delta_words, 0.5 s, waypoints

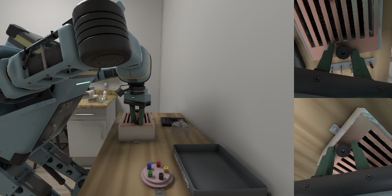R -40 206 582, 0 100 0, -83 0 56, 35. L -51 205 769, 1 100 0, -93 1 36, 35. Base. Camera 1093, 0 18 98, 100 -2 0

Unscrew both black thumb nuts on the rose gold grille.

R right 0 cw 63 L right 0 tipaway 1 cw 64 B500500500
